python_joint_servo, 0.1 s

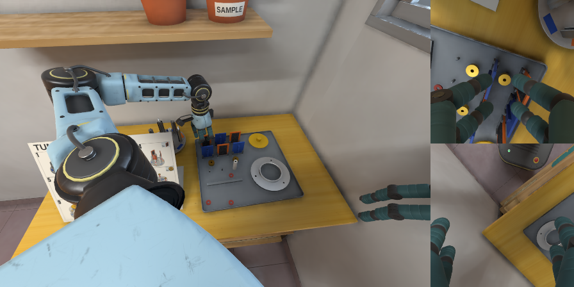R joints -46 147 64 111 -56 80 139, 402 -98 1161, 0 0 -100, -29 96 0, 112, tips 19 -66 131, 19 66 131, -19 66 131, -19 -66 131. L joints 94 94 -109 111 -96 76 94, 368 453 952, -1 1 -100, 23 97 1, 20, tips 19 18 131, 19 -18 131, -19 -18 131, -19 18 131. Torso joints 773. Base. Head 49 50. Camera 103 60 1469, 42 49 -77, 76 -65 0
right.servo_j([-0.811, 2.559, 1.125, 1.930, -0.982, 1.396, 2.423])
right.gripper.move(0.112)
right.move_thumb(0.019, -0.066, 0.131)
right.move_index(0.019, 0.066, 0.131)
right.move_middle(-0.019, 0.066, 0.131)
right.move_ring(-0.019, -0.066, 0.131)
left.servo_j([1.638, 1.638, -1.909, 1.930, -1.680, 1.328, 1.645])
left.gripper.move(0.020)
left.move_thumb(0.019, 0.018, 0.131)
left.move_index(0.019, -0.018, 0.131)
left.move_middle(-0.019, -0.018, 0.131)
left.move_ring(-0.019, 0.018, 0.131)
torso.move(0.773)
base.move(0.000, 0.000, 0.000)
head.move(0.863, 0.871)

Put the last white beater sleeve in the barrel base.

left.servo_j([1.596, 1.409, -1.908, 1.926, -1.679, 1.278, 2.180])
left.move_index(0.019, -0.019, 0.131)
head.move(0.860, 0.870)
